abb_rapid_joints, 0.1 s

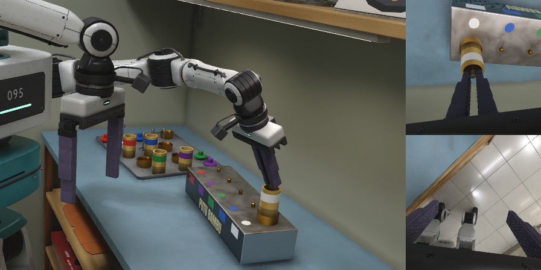R joints 149 19 -135 98 -36 74 -133, 424 -121 260, 0 0 -100, 0 -100 0, 128. L joints 102 18 -97 55 72 -95 -88, 663 265 192, 25 41 -88, -85 52 0, 11. Torso joints 374. Base. Camera 911 -870 637, -34 89 -29, 92 38 9
T_ROB_R: MoveAbsJ [149.0,18.7,-135.3,97.6,-35.5,73.8,-132.9], vmax, fine, tool0;
T_ROB_R: g_MoveTo 128.0;
T_ROB_L: MoveAbsJ [101.7,18.2,-97.3,54.6,72.3,-95.3,-87.7], vmax, fine, tool0;
T_ROB_L: g_MoveTo 10.8;
Set_torso [374.3];
Set_base [0.0,0.0,0.0];

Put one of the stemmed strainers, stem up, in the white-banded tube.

T_ROB_L: MoveAbsJ [101.4,18.3,-97.3,54.8,72.2,-95.1,-87.6], vmax, fine, tool0;
T_ROB_L: g_MoveTo 0.0;
